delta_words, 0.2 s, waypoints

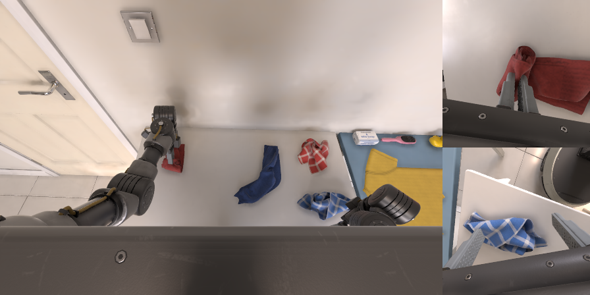R 421 689 119, 0 100 0, -86 0 -51, 110. L -214 743 368, -4 90 -43, 9 43 90, 7. Base. Head 0 60. Camera 1551, 0 87 50, 100 0 0

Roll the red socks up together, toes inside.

R right 0 L right 1 up 1 away 5 tipnear 5 tipleft 1 close 2 B500500500
